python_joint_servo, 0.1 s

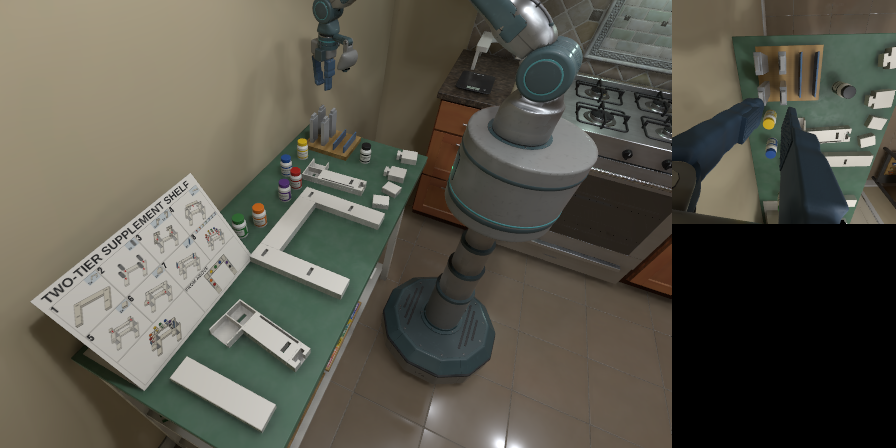R joints 8 53 76 0 51 -82, 690 -92 261, -1 0 -100, -96 28 1, 26. Torso joints 434. Base. Camera 115 1016 844, 29 -63 -72, -89 -45 4
arm.servo_j([0.138, 0.917, 1.331, 0.000, 0.895, -1.430])
arm.gripper.move(0.026)
torso.move(0.434)
base.move(0.000, 0.000, 0.000)

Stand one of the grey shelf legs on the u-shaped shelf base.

arm.servo_j([0.132, 1.011, 1.244, 0.009, 0.881, -1.595])
